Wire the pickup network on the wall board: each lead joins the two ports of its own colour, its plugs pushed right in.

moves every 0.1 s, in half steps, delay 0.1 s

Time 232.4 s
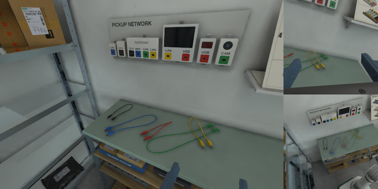C530 R529570288554507584580465452110e437494245

hold
B503500497
B511500490
B521500478
R503502504 B532499464
B541499451
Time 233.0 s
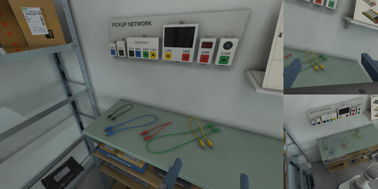C530 R532570291556507583579465450110e439494249

B548498441
R502500501 B552498433
B553497428
B552497425
B548496428
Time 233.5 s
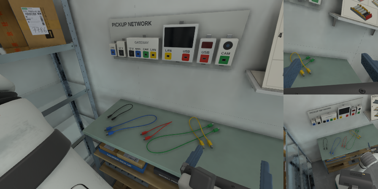C530 R548570297567507574571465439110e449494269

B542496434
B533495445
B522495460
B511494478
R498500499
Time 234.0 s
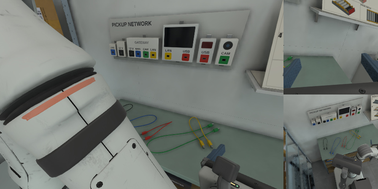C530 R559570295578508563561465429110e458494284

R497500501
hold
hold
hold
hold
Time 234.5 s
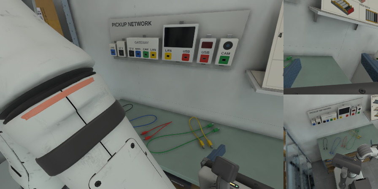C530 R559570295578507562561465428110e458494284

R506502507501504507460 B500500500
R514506518500510518460
R521510530501520531460
R527514542502528543500
R528520549503532550460
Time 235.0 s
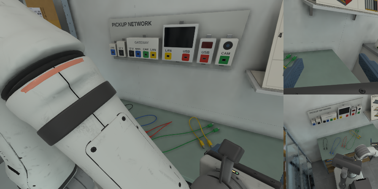C530 R562572299581520555558475423097e454493287

R527524550505534551460
R524528551505536549460
R523530553504540546463
R523532555504544542500
R519536558503546539500
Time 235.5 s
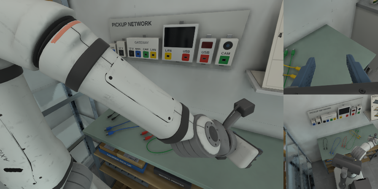C530 R569579313579553530536499407052e445493290

R513534553501542531500
R510528545499536520500
R510522536500532513500
R510528540501534512500
R512538554500544513500
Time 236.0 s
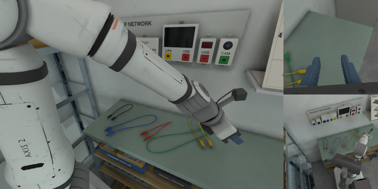C530 R572586325572570504502504400037e455493294

R511550570498554513500
R510558578498560508500
R507564579496562503500
R503568577496562500500
R501570576496560500500
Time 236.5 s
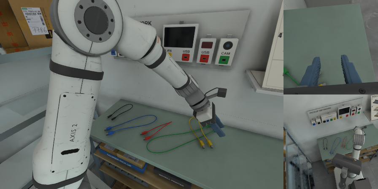C530 R574600344560574469454501411037e476500312

R500568575496558498500
R499566572496552498500
R502570565496542498500
R505564551498528499500
R505548531500514500500
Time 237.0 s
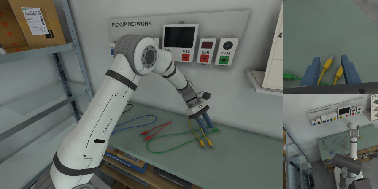C530 R574618362541571443420499440037e494520338

R504528515
R502512505
hold
hold
hold
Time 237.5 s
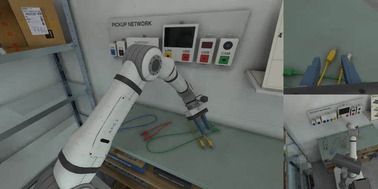C530 R575624365539571442418499443037e498527344

hold
R503512495500492500510
R505526489500482500500
R509540482498474499500
R512546479501472498500
R515544478500480500500
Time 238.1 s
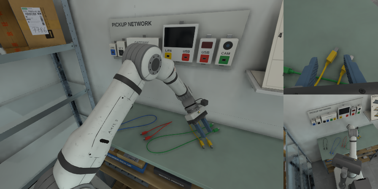C530 R576628363545571446424499435047e498526343

R517534479
R514524485500498500500
R511516490
hold
hold
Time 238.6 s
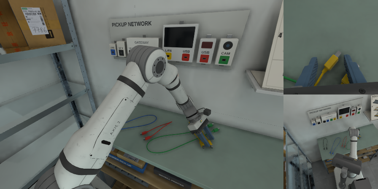C530 R579636359550571451430499428047e501528342

hold
R498500499500500500460
R501500498500500500460
R500500500500500500460
R500498500500500500460
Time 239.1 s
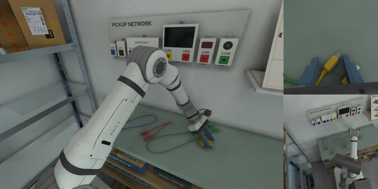C530 R579637358550571451430499428038e502528342

R498500499500500500467
hold
R500500500
hold
hold
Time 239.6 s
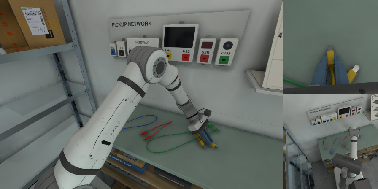C530 R579637358550571451430499428012e502528342

hold
R500498500
R500494500
R500486500
R497478501498500499500
R492464503496496500500
R485452508491492500500
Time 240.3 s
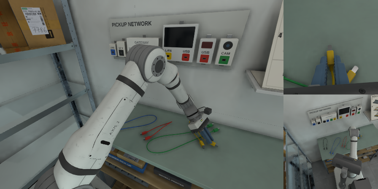C530 R579634359550571450431498428012e501527342

R473436516483484499500
R461428526475478497500
R447422532467472495500
R440422538461468497500
R434420542458464495500
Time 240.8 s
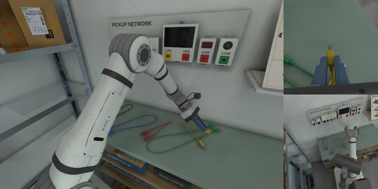C530 R570616365561559447445484418012e490519341

R430418544456462495500
R429418546454462494500
R428420548454462494500
R428420550454462494500
R427418551455460492500
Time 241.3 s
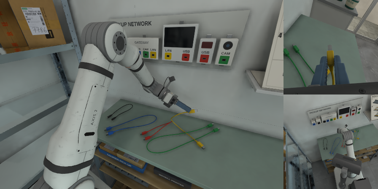C530 R552596377581535453472453416012e474512342

R427420551457460493500
R428422550457462493500
R427422551455462492500
R424422552455462492500
R423424554455462492500
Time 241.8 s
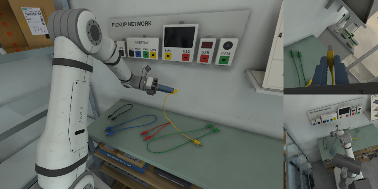C530 R532575390596515475495424436012e459505337

R424426552458462491500
R424426552458460491500
R421426553456460490500
R424428552456462490500
R429434551460466490500
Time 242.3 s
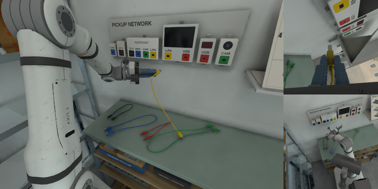C530 R512556404600503506504405470012e449499325

R444442548465468490500
R459450545469472490500
R478462541477480493500
R493474532485486495500
R504486524493492497500
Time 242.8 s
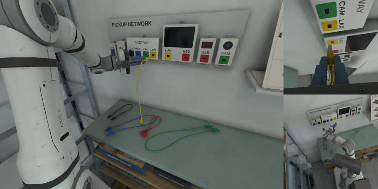C530 R501543416596500529501400497012e445496317

R508494515
R509498509
hold
R503500499
hold
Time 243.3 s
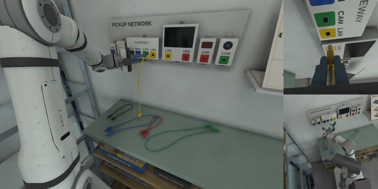C530 R502542419595499531500400499012e446497317

hold
hold
hold
hold
hold
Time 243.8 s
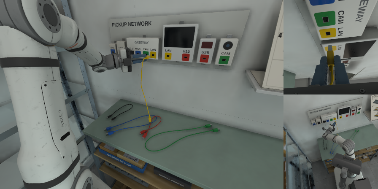C530 R502542418595499531500400499012e446497317

R510500511498498499500
R520500523496498500500
R526502528496498500500
R521500526496498498500
R516500518
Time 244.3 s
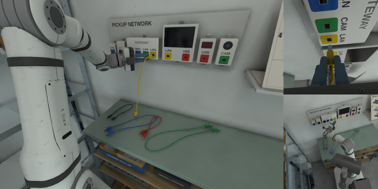C530 R506542423595500532499400502012e447497320

R510500516
R507500517
R507500517
R508500520
R512500521
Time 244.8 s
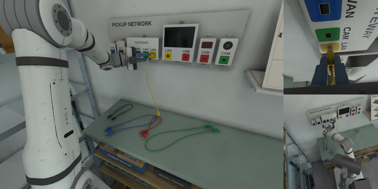C530 R508542427595499532499400502012e448499324

R512500521
R511500523
R512500521
R511500519
hold
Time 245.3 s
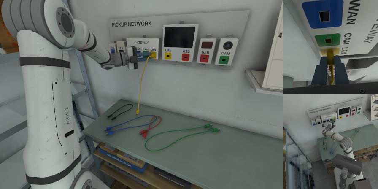C530 R509542429595500531499400502012e448500327

R508500515
R506500510
R505500504
R502500501
R499500497
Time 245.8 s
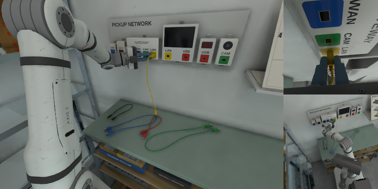C530 R509542429595500532499400502012e448500327

hold
hold
hold
hold
hold
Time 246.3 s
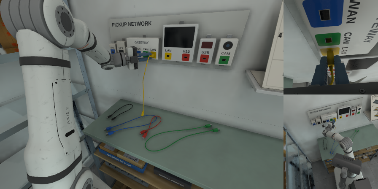C530 R509542428594499533499400502012e448499326

hold
hold
hold
hold
hold
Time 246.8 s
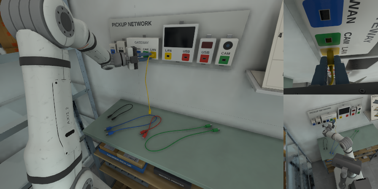C530 R509542428594499533499400502012e448499325

hold
hold
hold
hold
hold
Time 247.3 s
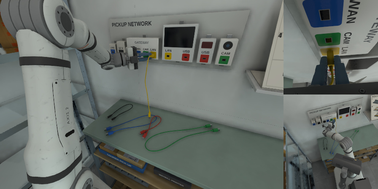C530 R509542428594499533499400502012e448499325

hold
hold
hold
hold
hold
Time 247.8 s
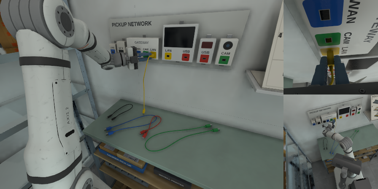C530 R509542428594499533499400502012e448499325

hold
hold
hold
hold
hold
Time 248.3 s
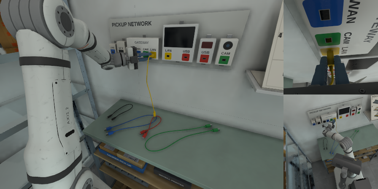C530 R509542428594499533499400502012e448499325

hold
hold
hold
hold
hold
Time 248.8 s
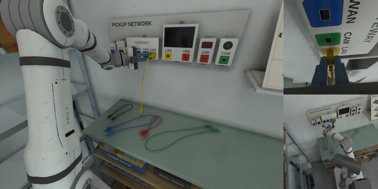C530 R509542428594499533499400502012e448499325

hold
hold
hold
hold
hold
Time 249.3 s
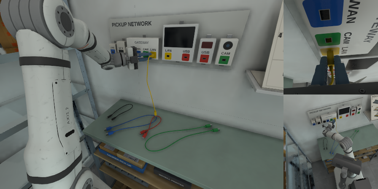C530 R509542428594499533499400502012e448499325

hold
hold
hold
hold
hold
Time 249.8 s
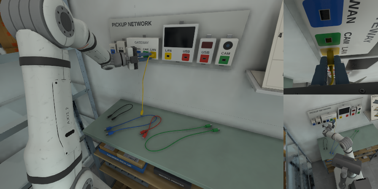C530 R509542428594499533499400502012e448499325

hold
hold
hold
hold
hold
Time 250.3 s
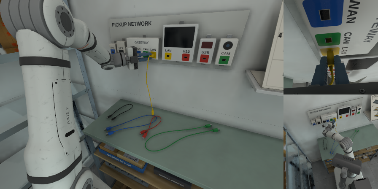C530 R509542428594499533499400502012e448499325

hold
hold
hold
hold
hold
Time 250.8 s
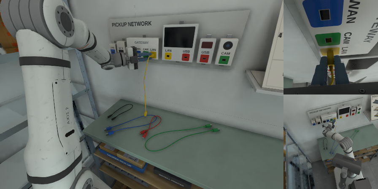C530 R509542428594499533499400502012e448499325

hold
hold
hold
hold
hold
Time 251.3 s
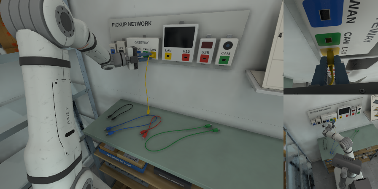C530 R509542428594499533499400502012e448499325

hold
hold
hold
hold
hold
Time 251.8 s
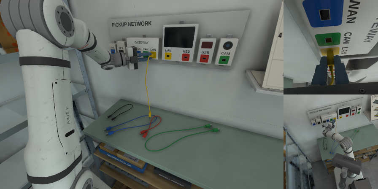C530 R509542428594499533499400502012e448499325

hold
hold
hold
hold
hold
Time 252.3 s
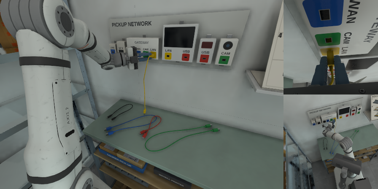C530 R509542428594499533499400502012e448499325

hold
hold
hold
hold
hold
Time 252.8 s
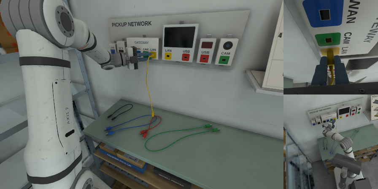C530 R509542428594499533499400502012e448499325

hold
hold
hold
hold
hold
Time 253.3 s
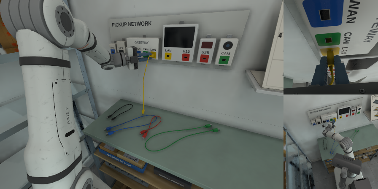C530 R509542428594499533499400502012e448499325

hold
hold
hold
hold
hold
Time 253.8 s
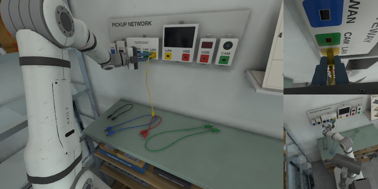C530 R509542428594499533499400502012e448499325

hold
hold
hold
hold
hold
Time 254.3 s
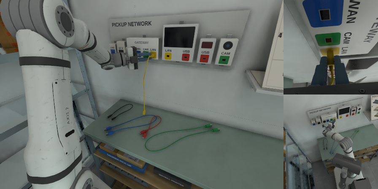C530 R509542428594499533499400502012e448499325

hold
hold
hold
hold
hold
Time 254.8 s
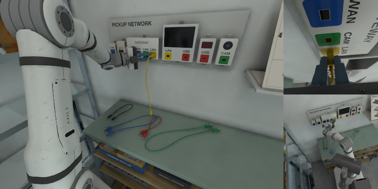C530 R509542428594499533499400502012e448499325

hold
hold
hold
hold
hold
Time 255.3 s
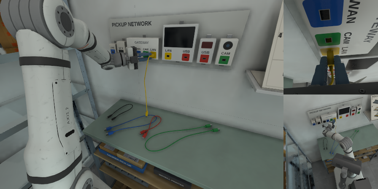C530 R509542428594499533499400502012e448499325

hold
hold
hold
hold
hold
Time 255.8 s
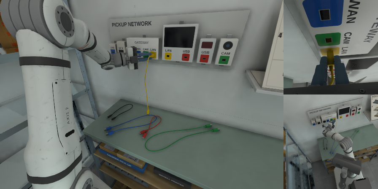C530 R509542428594499533499400502012e448499325

hold
hold
hold
hold
hold
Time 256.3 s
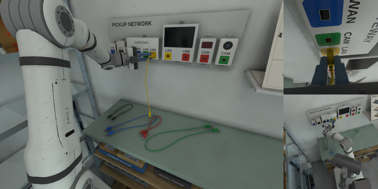C530 R509542428594499533499400502012e448499325

hold
hold
hold
hold
hold
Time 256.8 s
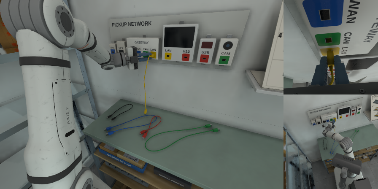C530 R509542428594499533499400502012e448499325

hold
hold
hold
hold
hold
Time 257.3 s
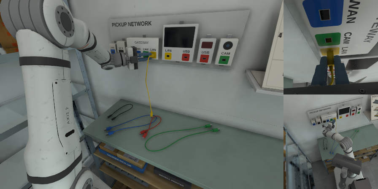C530 R509542428594499533499400502012e448499325

hold
hold
hold
hold
hold
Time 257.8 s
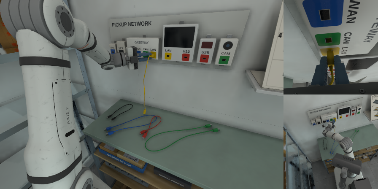C530 R509542428594499533499400502012e448499325

hold
hold
hold
hold
hold
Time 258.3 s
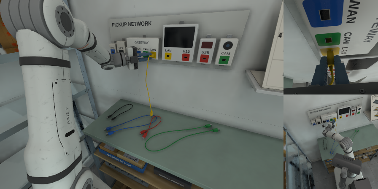C530 R509542428594499533499400502012e448499325

hold
hold
hold
hold
hold
